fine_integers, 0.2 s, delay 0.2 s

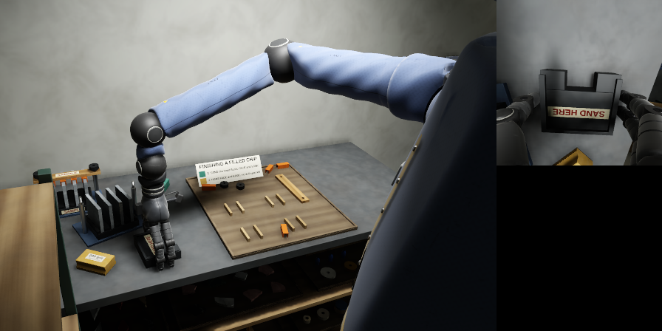R 770 -123 872, 0 1 -100, -85 52 1, 136, tips 0 -80 177, 15 78 178, -15 78 178. Camera 97 611 1654, 41 -78 -46, -87 -49 5
77000,-12298,87186,15412,-27375,-92,13569,0,-8006,17680,1517,7791,17806,-1517,7837,17842

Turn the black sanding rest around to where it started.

77048,-12188,87121,15410,-27372,-66,12718,0,-7506,17680,1517,7291,17806,-1517,7437,17842
